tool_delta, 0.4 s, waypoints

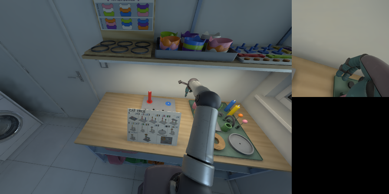R 409 651 736, 0 100 0, 45 0 89, 52, tips 15 13 125, 24 80 125, 6 80 125, -10 40 66, -21 39 60. Base. Camera 862, 0 69 73, 100 0 0

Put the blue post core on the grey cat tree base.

R499500500500500500501t500500500i500500500m500500500r500500500l500500500 B500376502
